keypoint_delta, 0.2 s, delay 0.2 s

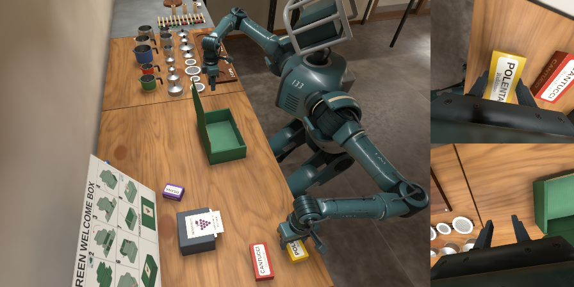R -35 772 1103, -1 100 1, 24 1 -97, 40. L 225 874 379, 0 100 0, -96 0 -27, 54. Base. Camera 1685, -2 73 68, 100 2 0

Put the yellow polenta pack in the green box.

R500500500 L488421521508501496496500503
